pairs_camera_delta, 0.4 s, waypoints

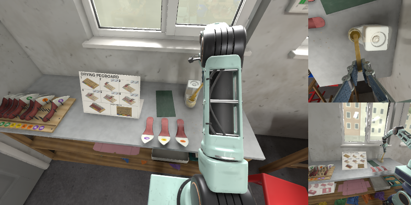R 327 -138 814, 25 63 74, -3 -76 65, 13. Base. Head 6 49. Camera 762, 0 -66 -75

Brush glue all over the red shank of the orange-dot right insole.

position x=-2 y=-3 z=-3 rotation rx=+0.0 ry=+0.5 rz=-0.4 grip=-4 | head pan=-0.2 tilt=-0.1
